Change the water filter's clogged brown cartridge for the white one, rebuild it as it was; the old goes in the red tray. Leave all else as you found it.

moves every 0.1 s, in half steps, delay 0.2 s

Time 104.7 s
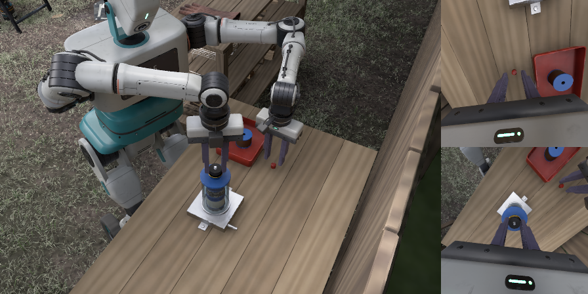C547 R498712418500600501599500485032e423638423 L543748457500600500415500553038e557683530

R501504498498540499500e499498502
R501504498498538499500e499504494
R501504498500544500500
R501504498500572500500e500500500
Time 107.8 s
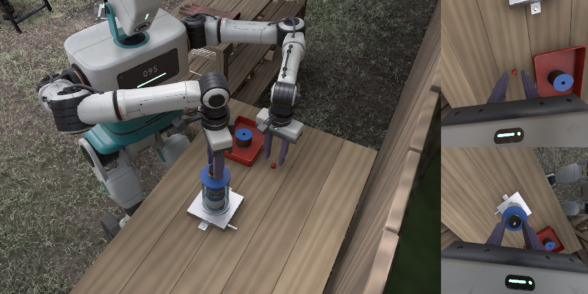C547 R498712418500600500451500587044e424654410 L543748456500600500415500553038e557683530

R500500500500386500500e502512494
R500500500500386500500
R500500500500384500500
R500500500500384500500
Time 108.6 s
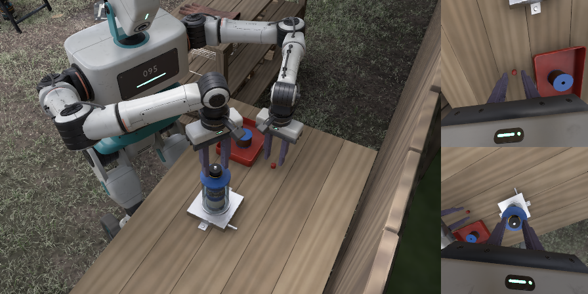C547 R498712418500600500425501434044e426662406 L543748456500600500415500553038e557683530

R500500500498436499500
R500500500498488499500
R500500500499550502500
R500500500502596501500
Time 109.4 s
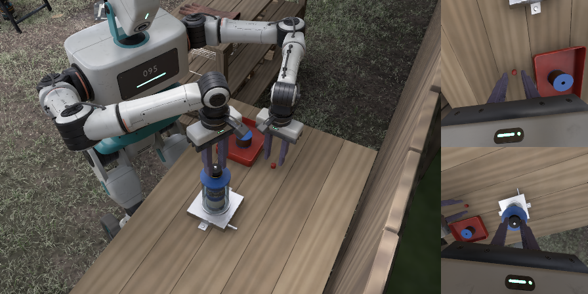C547 R498712418500600500408500461033e425660407 L543748456500600500415500553038e557683530

R498500499500616500500
R498500499500616500500
R498500499500618500500e496478509
R498500499500616500500
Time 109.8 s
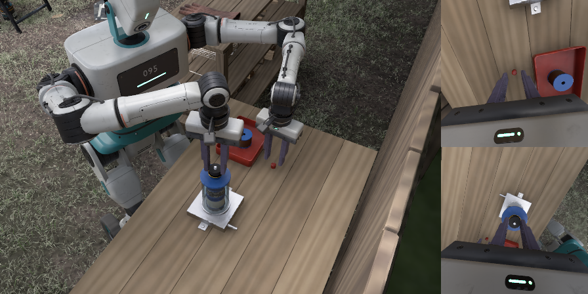C547 R498712418500600500412500547033e424657408 L543748456500600500415500553038e557683530

R498500499500616500500
R498500499500616500500
R498500499500616500500e498478513
R497500500502616501500
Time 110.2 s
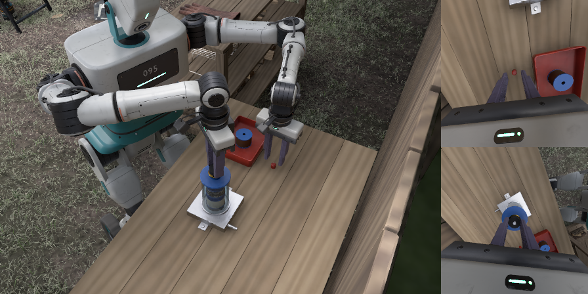C547 R498712418501600500481500598033e423652410 L543748456500600500415500553038e557683530

R497500500502616501500
R497500500502612501500
R497500500500584500500
R499500502500554500500e499486512
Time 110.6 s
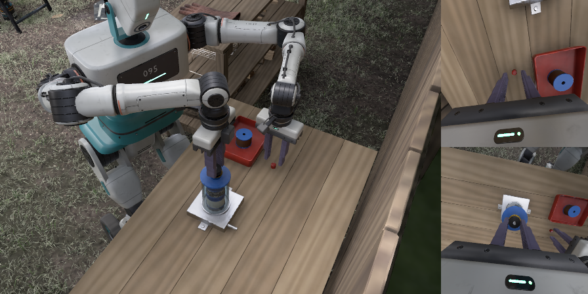C547 R498712418500600500564500577033e423648413 L543748456500600500415500553038e557683530

R499500502502540501500
R499500502502538501500
R499500502500538500500
R499500502500544500500
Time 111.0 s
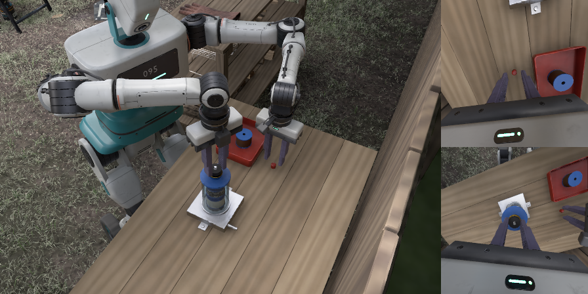C547 R498712418500600500589500545033e423646415 L543748456500600500415500553038e557683530

R499500502500570500500
R499500502500600500500
R499500502500614500500e502474524
R499500502500616500500
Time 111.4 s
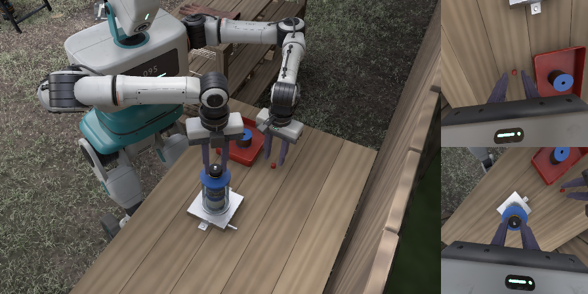C547 R498712418500600500600500496033e423643417 L543748456500600500415500553038e557683530

R499500502500616500500
R499500502500608500500
R500500500500566500500
R500500500500522500500
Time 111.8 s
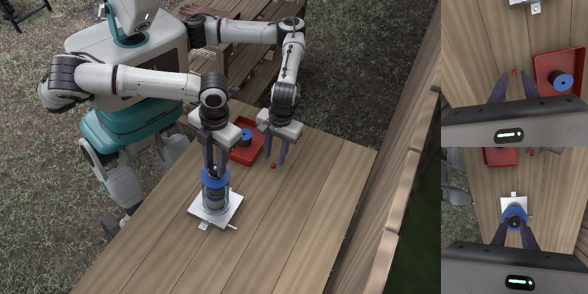C547 R498712418500600500561500421033e423638423 L543748456500600500415500553038e557683530

hold
hold
R500500500500496500512
R500500500500484500500
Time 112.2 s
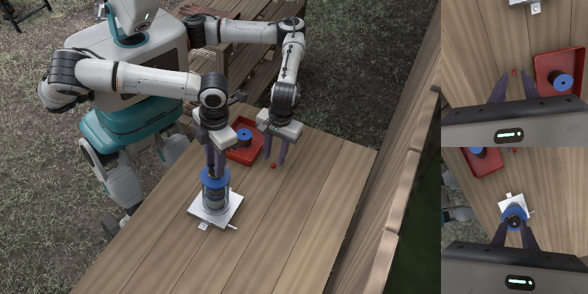C547 R498712418500600500553500415033e423637423 L543748456500600500416500553038e557683530

R500500500500444500500
R500500500500404500500e499514482
R500500500500388500500
R500500500500386500500
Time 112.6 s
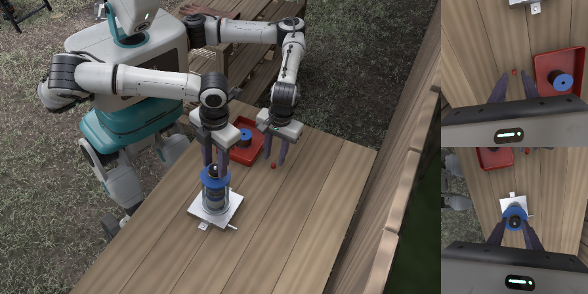C547 R498712418500600500588500453045e423639421 L543748456500600500415500553038e557683530

R500500500500384500500
R500500500500384500500
R500500500500384500500
R500500500500384500500e501518486
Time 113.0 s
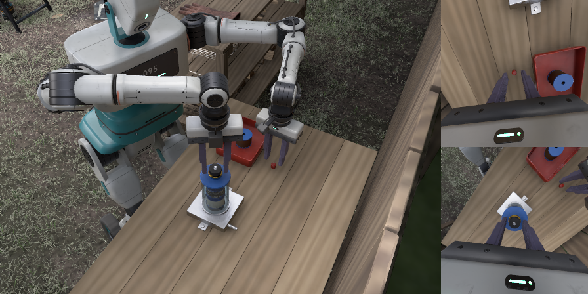C547 R498712418500600500592500540045e423645415 L543748456500600500415500553038e557683530

R501500498500386500500
R500500500500386500500
R500502500501384498500
R500502500500384500500
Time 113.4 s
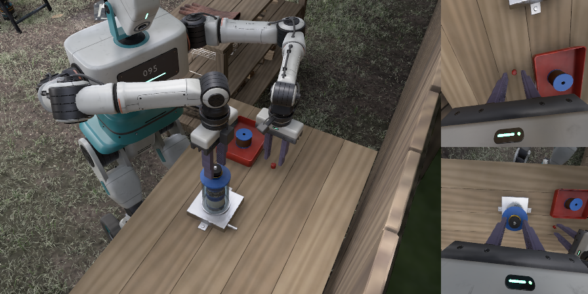C547 R498712418500600500538500593045e423649412 L543748456500600500415500553038e557683530

R500500500500384500500
R500500500500384500500e502514494
R500500500500384500500
R500500500500384500500
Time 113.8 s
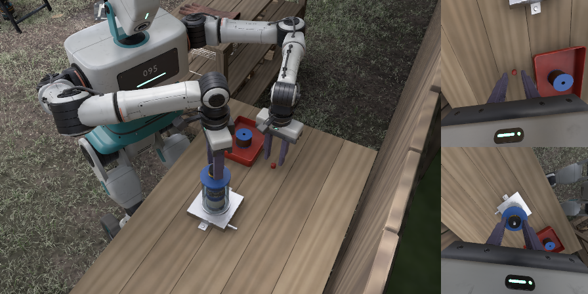C547 R498712418500600500451500587045e424654409 L543748456500600500415500553038e557683530

R500500500500386500500
R500500500500386500500
R500500500500384500500
R500502500500384500500e504510495
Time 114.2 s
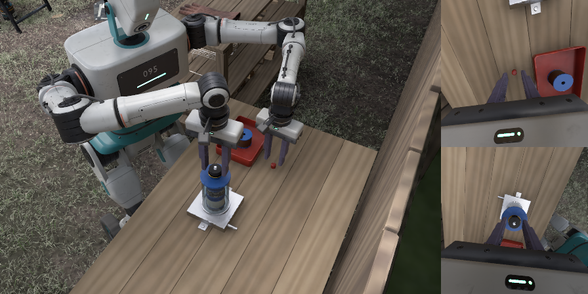C547 R498712418500600500400500506045e425658407 L543748456500600500415500553038e557683530

R500500500500384500500
R499500502499384502500
R500500500499384502500
R502500501500394500482
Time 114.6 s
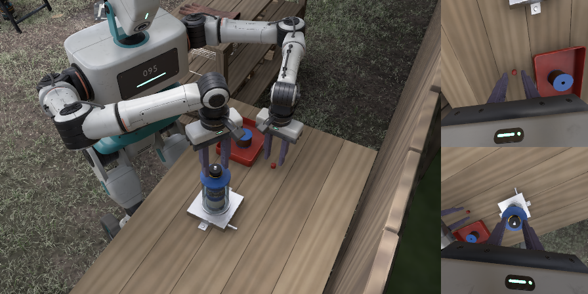C547 R498712418500600500425500434045e425661406 L543748456500600500415500553038e557683530

R500500500500436500500
R498500499500490500500
R500500500500550500500
R500500500500594500500e496484505
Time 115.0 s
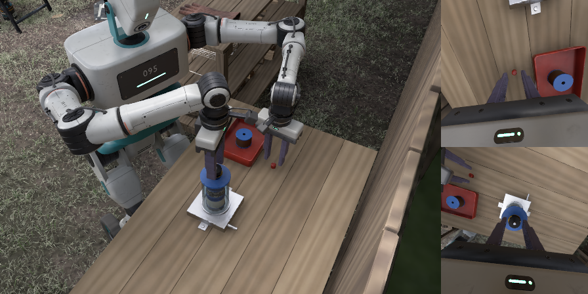C547 R498712418500600500464500407032e426663406 L543748456500600500416500553038e557683530

R500500500500612500500
R500500500500616500500
R500500500500618500500
R500500500500616500500
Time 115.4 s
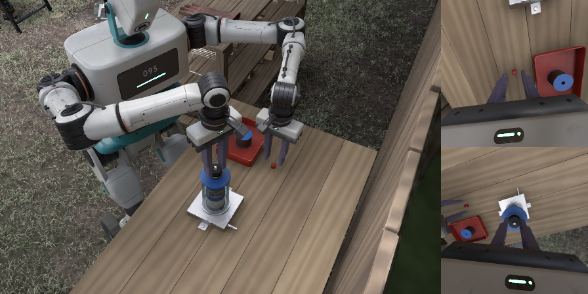C547 R498712418500600500408500460032e425660407 L543748456500600500415500553038e557683530

R498500499500616500500e495480506
R498500499500612500500
R498500499500584500500
R498500499500554500500
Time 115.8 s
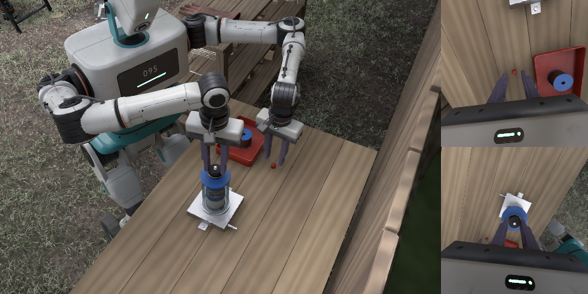C547 R498712418500600500415500553032e424657408 L543748456500600500415500553038e557683530

R498500499500540500500
R498500499500538500500
R498500499500538500500
R498500499500544500500
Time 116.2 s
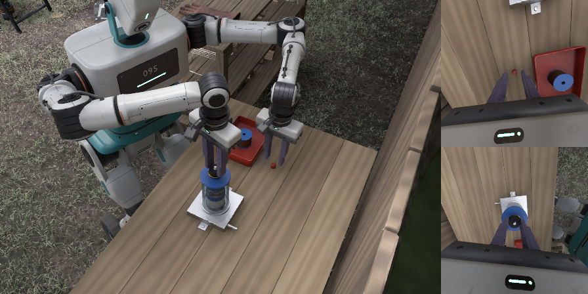C547 R498712418500600500434500575032e424655408 L543748456500600500415500553038e557683530

R498500499500572500500e497480510
R498500499500600500500
R497500500499612502500
R497500500499616502500
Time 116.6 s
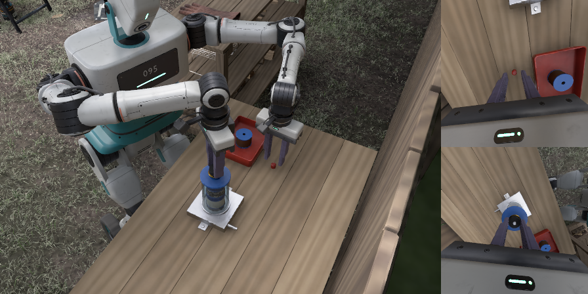C547 R498712418501600500493500600032e423652410 L543748456500600500415500553038e557683530

R497500500500616500500
R497500500500616500500
R497500500502616501500e498476519
R499500502502616501500
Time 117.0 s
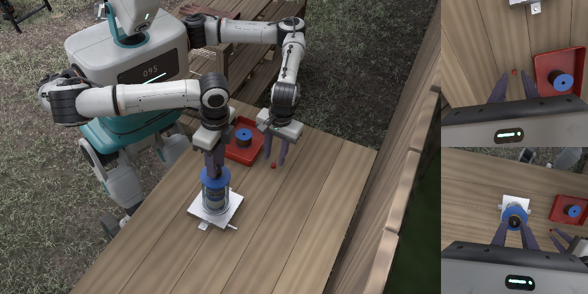C547 R498712418500600500573500568032e423648413 L543748456500600500415500553038e557683530

R499502502500616500500
R499502502500616500500
R499502502500616500500
R499502502500616500500
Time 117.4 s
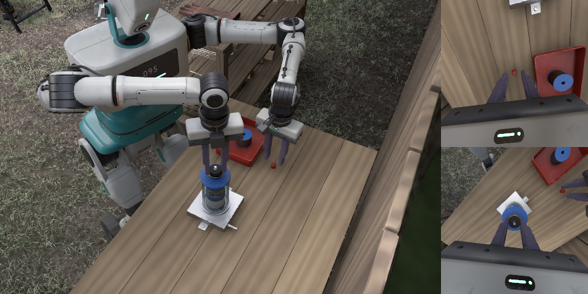C547 R498712418500600500599500485032e423643417 L543748456500600500415500553038e557683530

R499502502500616500500e504474528
R499502502500608500500
R500500500500566500500
R500500500500522500500
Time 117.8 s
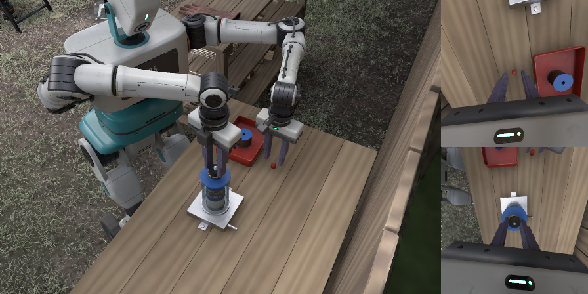C547 R498712418500600500561500421032e423638423 L543748456500600500415500553038e557683530

hold
hold
R500500500500496500512 L500506500
R500500500500484500500 L500512500
R500500500500444500500 L500520500
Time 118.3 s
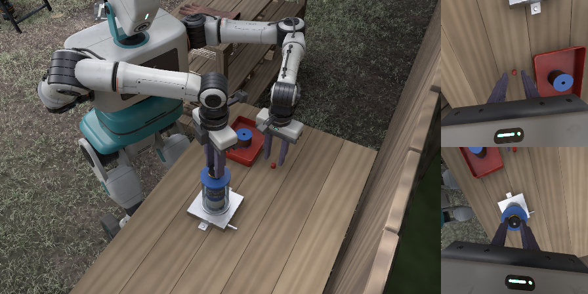C547 R498712418500600500554500416032e423637423 L543749456500600500416500553038e557683530

R500500500500404500500 L500524500
R500500500500388500500 L500524500
R500500500500386500500 L500518500
R500500500500384500500e502520481 L500512500
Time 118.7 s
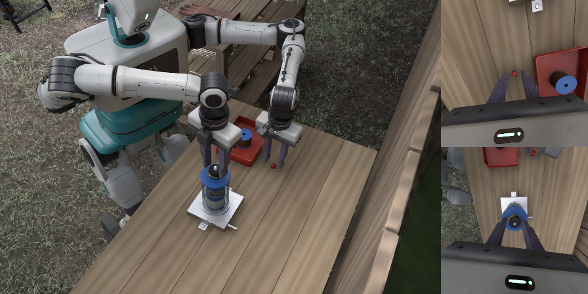C547 R498712418500600500588500453044e423641419 L543753456500600500415500553038e557685530

R500500500500384500500 L500506500500500500462
R500500500500384500500
R500502500500384500500
R501500498500386500500
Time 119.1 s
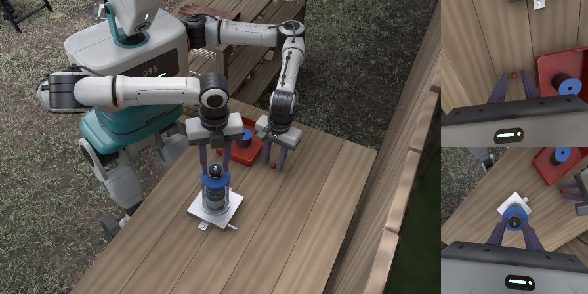C547 R498712418500600500592500540044e423646414 L543755457500600500415500553038e557686530

R500500500500386500500e501516488
R500500500500384500500
R500500500500384500500
R500502500500384500500
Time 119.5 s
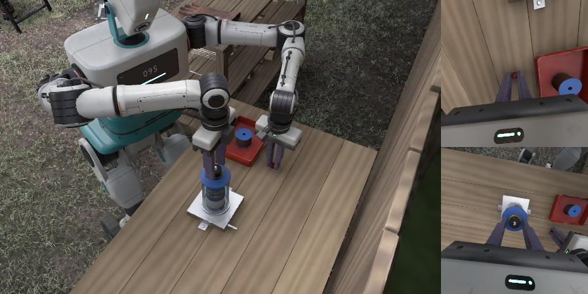C547 R498712418500600500527500596044e423651411 L543755456500600500415500553015e557686530

R500502500500384500500
R500500500500384500500
R500500500500386500500e502512494
R500500500500386500500
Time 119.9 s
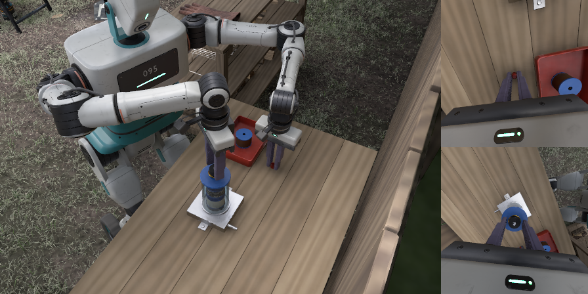C547 R498713418500600500442500581044e424656408 L543755456500600500415500553015e557686530

R500500500500384500500
R500500500500384500500
R500500500500384500500
R500500500499384502500
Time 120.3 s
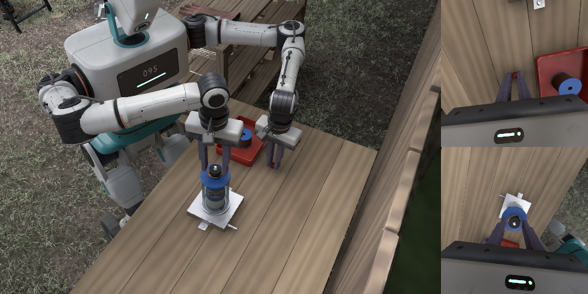C547 R498713418501600500400501506044e425659407 L543755456500600500415500553015e557686530

R500500500499384502500e506510499
R502500501500384500500
R500500500500394500483
R500500500500436500500
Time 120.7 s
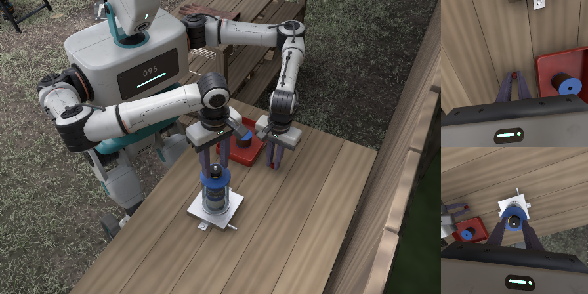C547 R498712418500600500442500419044e426663406 L543755457500600500415500553015e557686530

R500502500500490500500
R499500502500550500500
R500500500500596500500
R500500500500612500500e495480506
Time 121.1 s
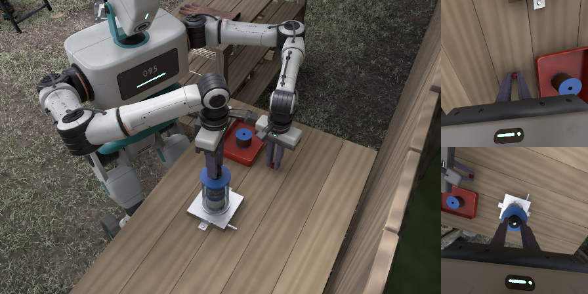C547 R498712418500600500459500409032e426663406 L543755457500600500415500553015e557686530

R500500500500616500500
R500500500500616500500
R500500500500616500500
R500500500502616501500
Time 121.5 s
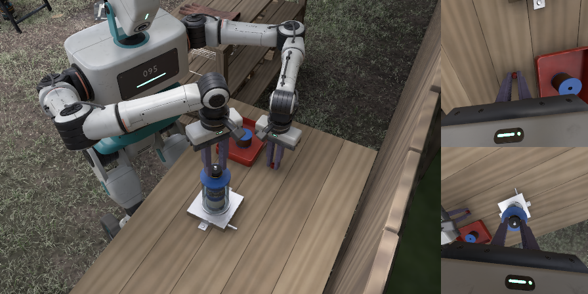C547 R498712418500600500404500471032e425660407 L543755457500600500415500553015e557686530

R500502500502616501500e497480508
R500502500500616500500
R498502499499616502500
R498502499499616502500
